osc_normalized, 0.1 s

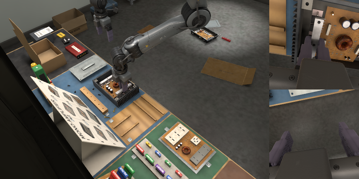R 110 -220 172, 0 0 -100, 0 -100 0, 94. L 241 88 61, 1 1 -100, 0 -100 -1, 13. Base. Camera 645 706 868, -40 -53 -75, -74 66 -7

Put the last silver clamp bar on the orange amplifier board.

[0.000, 0.000, 0.000, 0.000, 0.000, 0.000, -1.00, 0.002, 0.004, -0.014, 0.000, 0.000, 0.000, 0.81, 0.000, 0.000, 0.000]
